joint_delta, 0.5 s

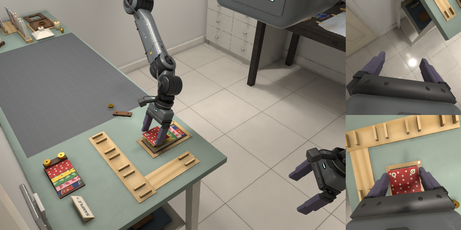R joints 27 48 -94 108 5 -60 -92, 318 -178 55, 44 0 -90, 0 -100 0, 81. L joints -43 100 -39 129 17 -15 -132, 199 347 173, 36 -32 -88, -69 -73 -1, 94. Torso joints 638. Base. Camera 730 524 830, -45 -62 -64, -80 60 -2

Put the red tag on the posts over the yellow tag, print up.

R498486490470515517496492 B500500500
